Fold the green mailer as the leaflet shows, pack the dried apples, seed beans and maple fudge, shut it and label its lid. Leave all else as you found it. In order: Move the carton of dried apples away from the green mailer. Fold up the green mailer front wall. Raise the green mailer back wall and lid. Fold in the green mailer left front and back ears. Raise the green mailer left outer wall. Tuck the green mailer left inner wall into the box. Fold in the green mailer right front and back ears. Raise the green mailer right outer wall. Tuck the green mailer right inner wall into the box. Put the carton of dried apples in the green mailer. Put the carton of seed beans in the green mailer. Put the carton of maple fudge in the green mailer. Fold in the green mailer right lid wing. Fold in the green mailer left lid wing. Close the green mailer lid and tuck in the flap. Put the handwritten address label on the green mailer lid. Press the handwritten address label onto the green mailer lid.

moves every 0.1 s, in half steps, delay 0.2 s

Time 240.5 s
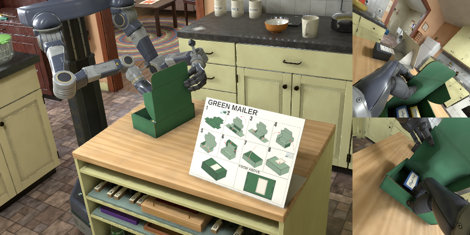C528 R456713679508599493576489436000t515539623i521551625m502550623r488549622l473549608e369664651 L494679664432526431430507571002t515468624i521452624m507452625r488444620l473451609e457697769

Lt502474490i500513494
Lt502473489m500511493r500501500
Lt502471488i498514493m500512493
hold
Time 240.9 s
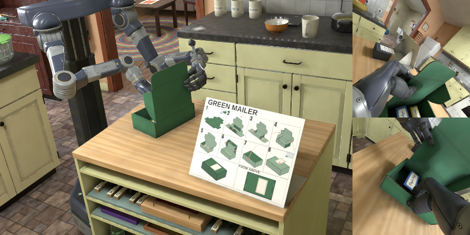C528 R456713679508599493576489436000t515539623i521551625m502550624r488549622l473549608e369664651 L494679664432525431430507571001t514468624i520452624m504452625r488445620l473451609e457697769

Rt503533483i498478488m502493496r501493496 Lt503476491m501510494r500501500
R497502503t501513495i499491496m501498499r500497499l500499500 Lt501491498i501505498m499504498
R497496503t500499500i500501500m500501500r500501500l500501500 L497500503t500501500i500499500m500499500r500499500l500499500
R497488503t500498500i500502500m499502500r500502500l500502500 L499502507t500502500i500498500m501498500r500497500l500498500
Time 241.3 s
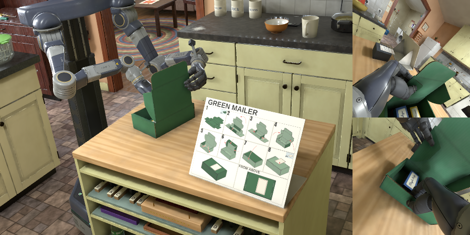C528 R456713679508599493576489436000t515539623i521551625m503550624r487549622l473549608e369664651 L494679664432525431430507571001t514468624i519452624m503452625r488446620l473451609e457697769

R499480501t500497500i500503500m499503500r500503500l499503500 L500500511t500503500i499497500m500497500r500495500l500496500
R499452501500502500500t500497500i500503500m499504500r501504500l500505500e510474493 L506500517504500504500t500503500i500496500m500496500r500495500l500495500
R497422500500504500500t500490500i500512500m500512501r500517501l499516501e515460490 L513500521509500508500t500509500i500483501m500486500r500489501l500481500
R501406499t500488500i500515500m500515501r501514500l500518501e518454490 L520500525507500507500t500517499i501471499m500474498r500481501l499478500
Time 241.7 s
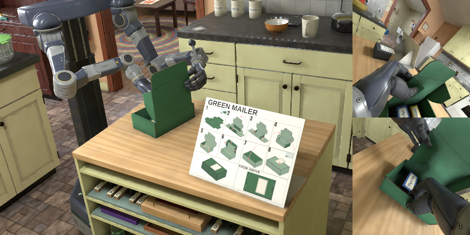C528 R456709679508599494576490435003t515536624i521554625m502553624r487552622l472551609e369664651 L494679665432526431430506572011t514473624i519447625m504448626r488442620l473448609e457697769

R504402496501502499500t500491500m500511501r500510500l500512500e515458493 L523498525t501527498i502470499m501470497r500476501l500478501
R510400484503502497500m500507501r500505499l501508500e508460491 L527498526t501524499i502478499m501478499r500482501l499479500
R515402473506502494500m502503500r500505499e505456491 L530498529t500510500i501490500m500487500r500487500l501486499
R519406468507502493500l500503500e501460490 L535498530t500497501m500495501
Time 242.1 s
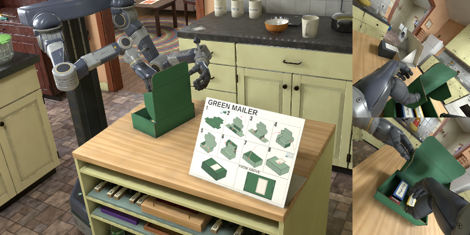C528 R457686677509599494574490434030t515524624i521569625m502568625r487566622l472569609e373652648 L500680671431525432430500572069t515499624i520415625m504416624r487417622l472419611e460695771

R521406467508500491500e497464492 L536500532501500499500t500493501l500496499e523486511
R521404467508500491500e500464494 L514510541508498494500
R520404464508500491500e501462496 L484520548515492487500
R520408464508500491500e503462497 L461532532526486478500
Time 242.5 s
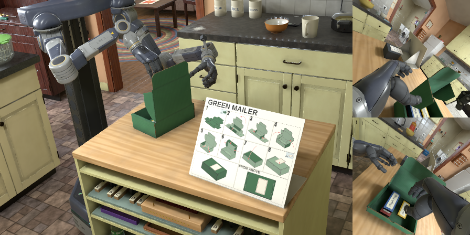C528 R462668671514599500573489433031t515524624i521570625m504570625r488570621l472572609e373646646 L506680677431527433430500571070t515497624i521411625m504411625r487411622l473413610e463694772

R522414463508500491500 L454536511536482471500
R532434458506500494500 L450538497542482468500
R543456450503500494500 L453540494542482468500
R555482439501500496500 L462548494535484470500
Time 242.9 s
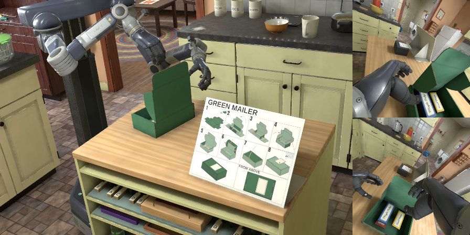C528 R467649663520598506573490432031t515524624i521570625m504570625r488571621l472572609e374637646 L499688683446553434422498563069t515496625i521411625m504411625r487411622l472410609e456699779

R559502435e529494514 L470556496526488475500
R539508457e519496510 L482540499515492487500
R514504486e506500503 L492514500
hold
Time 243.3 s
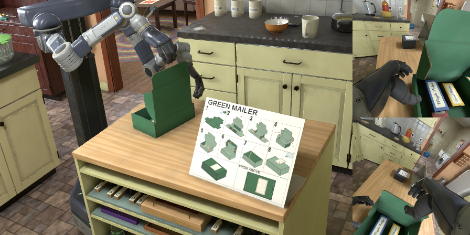C528 R479646650521598508573490432031t515524624i521570625m504570625r488571621l472572609e379634649 L493700682465576445415500553069t515496625i521411625m504411625r487411622l472410609e449703779

hold
hold
hold
hold
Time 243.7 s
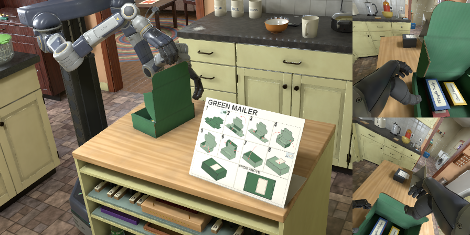C528 R480646650521597507573489432031t515524624i521570625m504570625r488571621l472572609e380634649 L492701682466576445415500553069t515496625i521411625m504411625r487411622l472410609e448703780

L500500500
hold
hold
R499516501501498501500t500503501i500496500m500497501r500497500l500497500 L496508504
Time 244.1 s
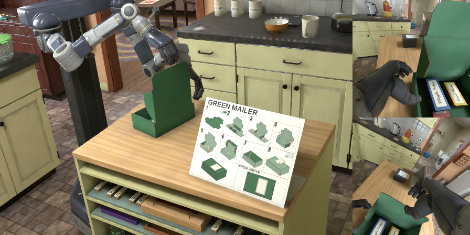C528 R480646650521597507573489432031t515524624i521570625m504570625r488571621l472572609e380634649 L492701682466576445415500553069t515496625i521411625m504411625r487411622l472410609e448703780

R500536500t500504501i500495500m500496501r500495500l500495500 L494516506500498500500
R499548499497500497500t500505500i500495500m500495500l500495500 L496520504
R497550500490500490500t500506500i500494500m500494500r500495500l500495500 L496520502
R494550503487500485500t500505500i500495500m500494500r500495500l500495500 L494520500
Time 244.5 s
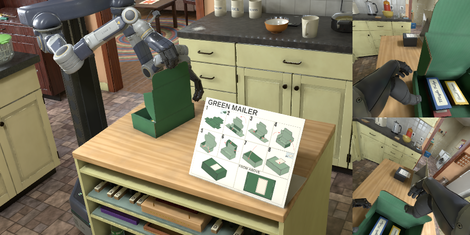C528 R480651649521597508573490433025t515527625i521566626m504567626r488567621l472569609e380636649 L492703683467576445415500552070t516496625i521411625m504411625r487411622l472410609e447704780

R494548506486500483500t500504500i500494500m500495500r500495500l500495500e472542492 Lt495499500
R494544503484500485500t500505500i500494500m500494500r500495500l500495500e469536492 Lt492499499
R493536504483500483500t500505500i500494500m500494500r500495500l500495500 Lt490499499
R492524506480500478500t500505500i500494500m500494500r500495500l500495500 Lt489498499
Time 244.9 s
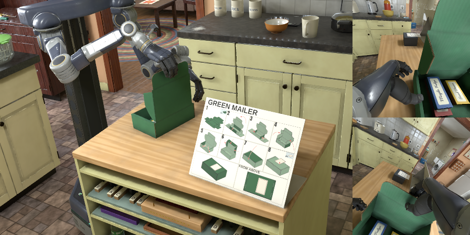C528 R480663650532595496571473435011t515533625i521558626m504559626r488560621l472562609e372647647 L492704683466576445415500552070t521496624i521411625m504411625r487411622l472410609e446704781

R490512507475500474500t500506500i500494500m500494500r500495500l500495500 Lt488498500
R490508510473500474500t500508497i500495498m500498499r500492500l500492500 Lt487498500
R492508509473500474500t502526488i499486493m501495496 Lt487498500
R493510504473500474500t505540477i498480489m501491494e475546509 Lt486498500
